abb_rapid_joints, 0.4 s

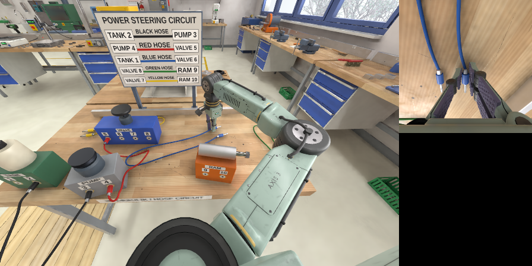R joints 70 100 -87 92 96 -94 103, 729 -237 26, 1 -7 -100, 99 15 0, 14. Torso joints 615. Base. Head -16 44. Camera 235 -23 499, 69 -20 -69, -28 -96 0
MoveAbsJ [70.1,99.8,-86.8,91.5,95.8,-93.9,103.3], vmax, fine, tool0;
g_MoveTo 14.4;
Set_torso [615.3];
Set_base [0.0,0.0,0.0];
Set_head [-16.1,44.0];

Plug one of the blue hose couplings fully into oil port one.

MoveAbsJ [69.5,103.7,-82.4,97.1,100.7,-97.1,110.4], vmax, fine, tool0;
g_MoveTo 0.0;
Set_torso [616.4];
Set_base [0.1,0.2,0.0];
